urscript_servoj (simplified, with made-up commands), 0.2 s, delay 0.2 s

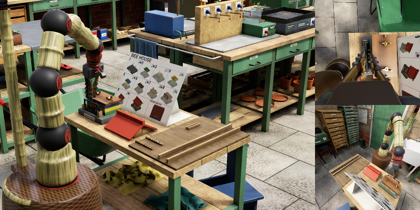R joints -35 -6 29 98 16 46 -67, 444 362 129, 8 29 -95, 100 3 9, 16. Torso joints 53. Base. Camera -760 -1545 952, 60 71 -37, 76 -65 -1
servoj([-0.6195, -0.1054, 0.5091, 1.7138, 0.2731, 0.7999, -1.1629])
rq_move(225)
set_torso([0.053])
set_base([0.000, 0.000, 0.0000])

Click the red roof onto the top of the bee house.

servoj([-0.4916, -0.3558, 0.5791, 1.9260, 0.2894, 0.5100, -1.3376])
rq_move(197)
set_base([0.000, 0.000, 0.0001])
